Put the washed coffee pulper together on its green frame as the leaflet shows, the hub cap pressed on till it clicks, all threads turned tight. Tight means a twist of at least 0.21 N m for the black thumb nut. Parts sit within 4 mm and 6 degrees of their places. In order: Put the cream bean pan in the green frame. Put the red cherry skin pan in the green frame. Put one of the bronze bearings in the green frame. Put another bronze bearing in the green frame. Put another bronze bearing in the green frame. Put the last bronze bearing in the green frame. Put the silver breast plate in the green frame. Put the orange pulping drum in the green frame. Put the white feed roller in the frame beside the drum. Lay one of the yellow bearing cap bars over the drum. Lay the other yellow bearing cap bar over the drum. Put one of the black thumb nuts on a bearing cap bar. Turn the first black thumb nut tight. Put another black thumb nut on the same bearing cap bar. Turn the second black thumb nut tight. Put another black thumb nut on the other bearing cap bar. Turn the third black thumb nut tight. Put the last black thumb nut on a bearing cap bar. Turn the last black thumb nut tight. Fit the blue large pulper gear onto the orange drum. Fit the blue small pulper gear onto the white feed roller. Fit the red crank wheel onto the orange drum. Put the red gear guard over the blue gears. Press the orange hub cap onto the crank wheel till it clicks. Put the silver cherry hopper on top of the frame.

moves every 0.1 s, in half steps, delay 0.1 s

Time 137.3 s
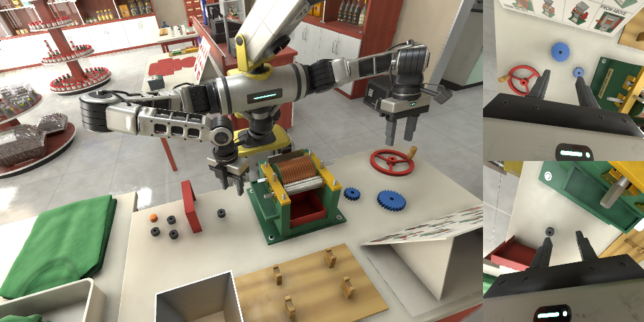C539 R478636377501600500584500446047e410558379 L603610389505598480403500476050e636575460

R449574507498486501500e455560520
R453568512498488501500e454574525
R462554508500490500500e464558526
R475536502500494500500e479532519
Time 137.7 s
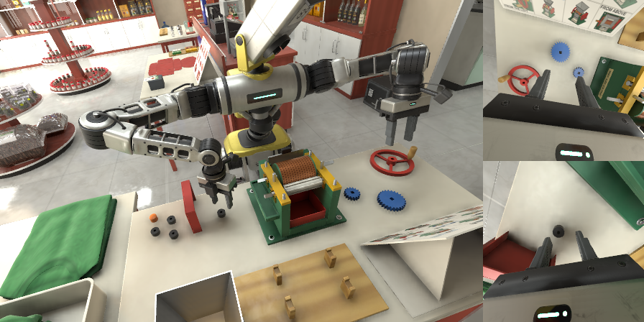C539 R467651379500600500589500455047e400571383 L603610389505598480403500476050e636574460

R488516500
R497504499
hold
hold
R501516502
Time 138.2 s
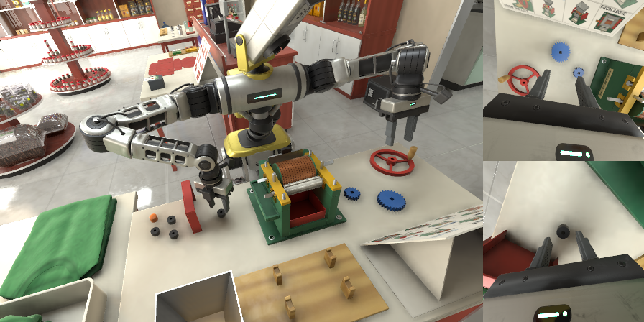C539 R465655379500600500590500457047e397576386 L603610389505598480403500476050e636574460

R501532502
R501534502e503522493
R500528500e501524497
R500516500e503514498
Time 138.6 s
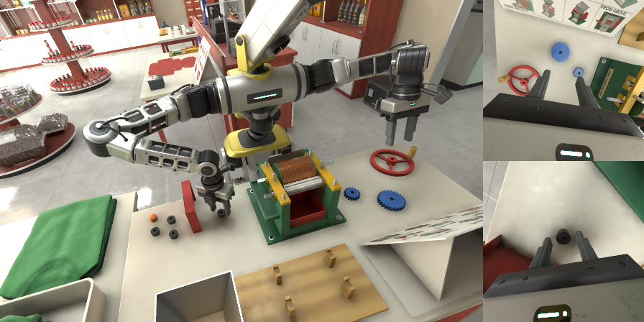C539 R465661379500600500590500456047e398579384 L603610389505598480403500476050e636575460

Re502504499
hold
hold
R500500500500500500460
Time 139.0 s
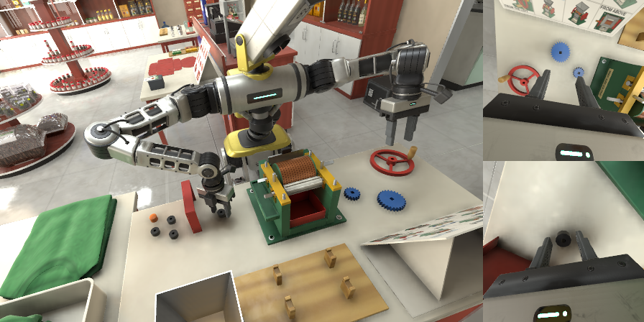C539 R465662379500600500590500456047e398580384 L603610389505598480403500476050e636574460

R500500500500500500460
R500500500500500500464
hold
R500496500
R502480499
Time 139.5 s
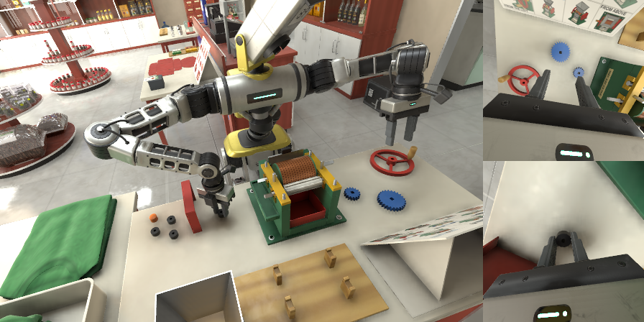C539 R465662379500600500590500456028e398580384 L603610389505598480403500476050e636574460

R505462497
R518448495500508500500
R536438493500516500500
R548436493501518502500
